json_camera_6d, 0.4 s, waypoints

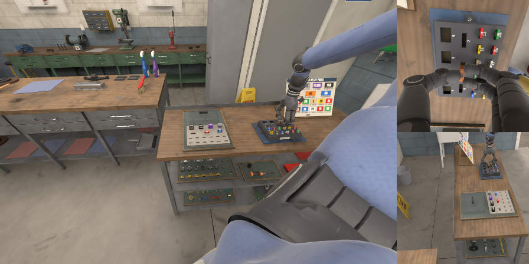R 514 -67 889, 1 77 64, 9 64 -77, 2, tips 0 -15 158, 15 10 160, -15 10 160. Base. Head -37 40. Camera 611, 0 -76 -65
{"arm": {"position": [0.514, -0.067, 0.889], "rotation": [0.996, -0.065, 0.058, 0.086, 0.637, -0.766], "gripper": 0.002, "thumb": [0.000, -0.015, 0.158], "index": [0.015, 0.010, 0.160], "middle": [-0.015, 0.010, 0.160]}, "base": [0.000, 0.000, 0.000], "head": [-0.650, 0.700]}

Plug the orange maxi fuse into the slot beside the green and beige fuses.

{"arm": {"position": [0.514, -0.061, 0.893], "rotation": [0.996, -0.059, 0.062, 0.086, 0.650, -0.755], "gripper": 0.000, "thumb": [0.000, 0.004, 0.145], "index": [0.015, -0.006, 0.150], "middle": [-0.015, -0.006, 0.150]}, "base": [0.000, 0.000, 0.000], "head": [-0.648, 0.701]}
